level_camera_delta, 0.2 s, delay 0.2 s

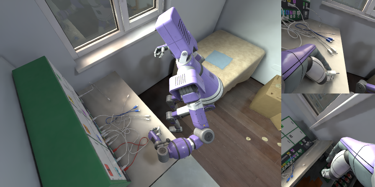R 96 879 970, -32 36 -88, -94 0 35, 13, tips 15 27 124, 15 66 125, 6 44 74, -10 41 66. L 52 992 316, 36 64 68, 88 0 -47, 1, tips 15 -34 124, 16 -56 126, 6 -44 65, -10 -41 57. Base. Camera 1006, -6 84 54, 100 7 0

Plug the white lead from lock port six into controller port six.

R500500500500500500499t500500499i500500500m500499500r500500500 L499497500500500500499t501486496i502515495m500499498r500499499 B500500500
